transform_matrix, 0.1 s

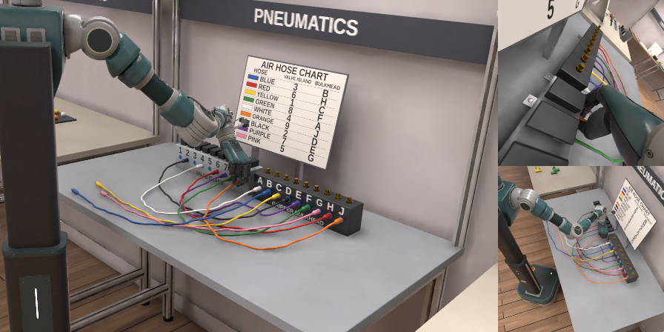R 283 -601 51, 3 4 -100, -88 -47 -5, 6, tips 10 37 123, 24 57 125, 6 57 126, -10 40 59, -21 40 53. Base. Camera -1430 -170 714, 91 -25 -32, -24 -97 6
matrix: 0.476 -0.879 0.029 0.283 -0.879 -0.474 0.042 -0.601 -0.023 -0.045 -0.999 0.051; gripper: 0.006; thumb: 0.010 0.037 0.123; index: 0.024 0.057 0.125; middle: 0.006 0.057 0.126; ring: -0.010 0.040 0.059; little: -0.021 0.040 0.053
base: 0.000 0.000 0.000

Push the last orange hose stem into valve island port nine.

matrix: 0.476 -0.878 0.044 0.295 -0.880 -0.475 0.027 -0.611 -0.003 -0.051 -0.999 0.054; gripper: 0.000; thumb: 0.021 0.074 0.103; index: 0.019 0.037 0.117; middle: 0.005 0.037 0.115; ring: -0.010 0.041 0.057
base: 0.000 0.000 0.001
